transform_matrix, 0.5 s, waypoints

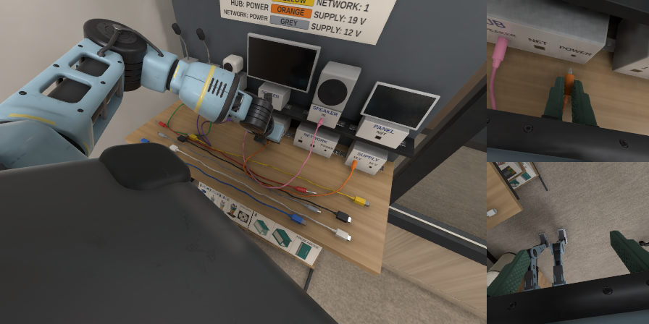R 433 -276 306, 0 0 -100, 0 -100 0, 110. L 602 340 37, 55 13 -82, 24 -97 1, 12. Base. Head 44 50. Camera 175 54 509, 46 45 -77, 70 -71 0
right matrix: 1.000 0.000 0.000 0.433 0.000 -1.000 0.000 -0.276 0.000 0.000 -1.000 0.306; gripper: 0.110
left matrix: 0.797 0.240 0.554 0.602 0.204 -0.971 0.126 0.340 0.568 0.012 -0.823 0.037; gripper: 0.012
base: 0.000 0.000 0.000
head: 0.774 0.873

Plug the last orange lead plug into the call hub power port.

left matrix: 0.798 0.249 0.548 0.617 0.208 -0.969 0.136 0.344 0.565 0.006 -0.825 0.040; gripper: 0.000
head: 0.772 0.873
